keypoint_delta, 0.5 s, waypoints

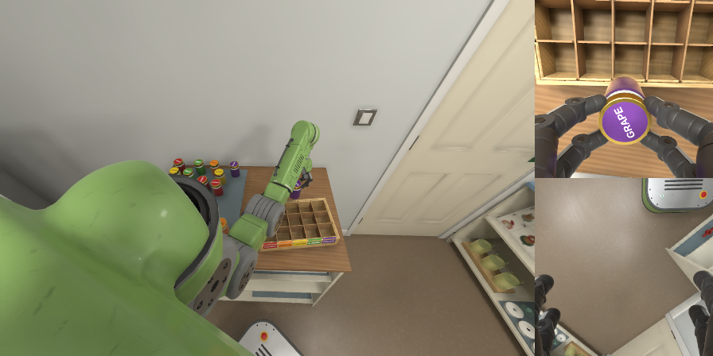R 506 608 -71, 0 100 0, -74 0 67, 126, tips 18 -74 147, 18 74 147, -18 74 147, -18 -74 147. L 124 627 551, -1 100 0, -100 -1 -9, 33, tips 19 25 146, 18 -24 146, -18 -21 146, -18 23 146. Base. Head 42 47. Camera 1673, 0 73 68, 100 0 0

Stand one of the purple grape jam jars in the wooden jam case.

R500500499501501501501500501 L614491466515500502486499499t499484495i500523492m500521492r500478492 B500500500 E499500
